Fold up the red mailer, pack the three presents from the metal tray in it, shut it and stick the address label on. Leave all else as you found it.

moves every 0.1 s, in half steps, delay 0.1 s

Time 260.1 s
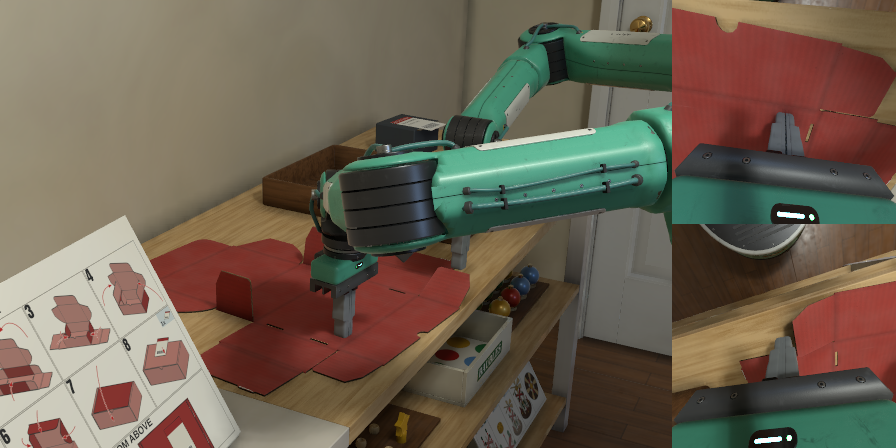C520 R551658624497600496445495417000e597582705 L503665576500600500445500417000e515582489

R486486479494500503500
R485480481490500506500
R485480478489500508500
R484484475490500506500
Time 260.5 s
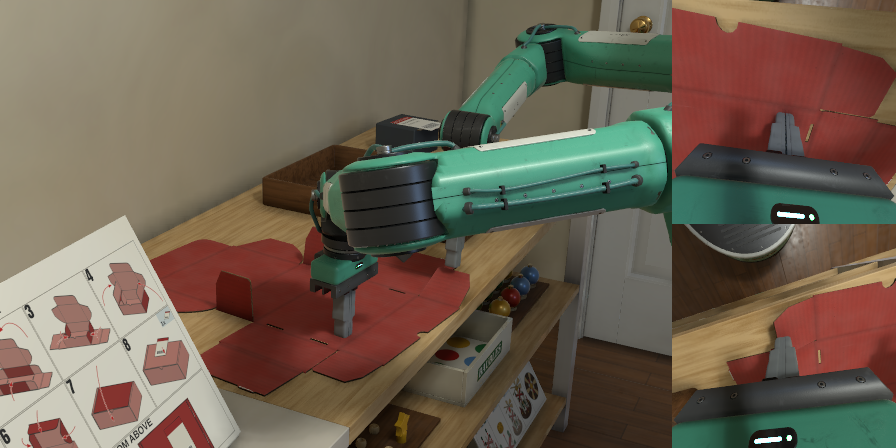C520 R548655619493599490445488417000e596582704 L503665576499600500445500417000e515582489

R481488472490500506500
R481492469490500506500
R481496469492500507500
R480500471492500507500
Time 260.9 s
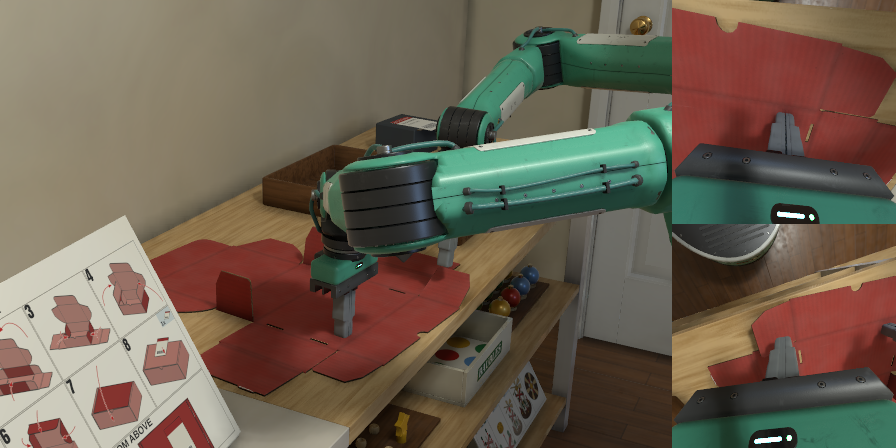C520 R544653613489598483446480419000e594584702 L503665576500600500445500417000e515582489

R480504471490500506500
R480508471490500506500
R481516469492500507500
R481522469492500507500
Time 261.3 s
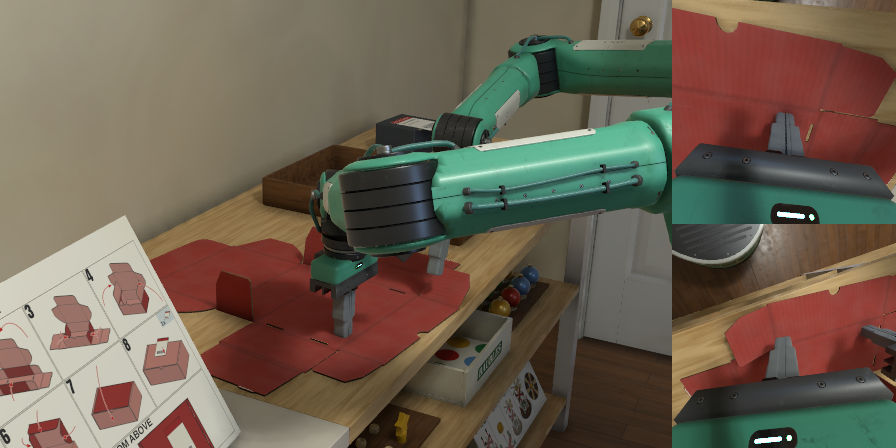C520 R539655606485596477447472420000e592588699 L503665576500600500445500417000e515582489

R481528469492500507500
R482532474493500505500
R486534479
R487530486500500500500
